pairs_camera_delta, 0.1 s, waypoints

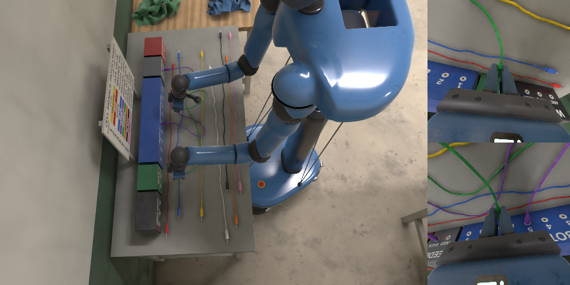R -174 -165 1624, -15 36 92, -4 93 -37, 11. L -163 142 1497, -14 40 91, 13 92 -38, 12. Base. Camera 2343, -6 -38 -92

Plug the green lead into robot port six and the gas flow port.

R: position x=-22 y=+24 z=+7 rotation rx=-0.7 ry=-1.3 rz=-3.2 grip=-11 | L: position x=-23 y=+2 z=+17 rotation rx=+0.3 ry=+1.1 rz=+3.9 grip=-11 | base forward=+0 left=+0 turn_left=+0.0
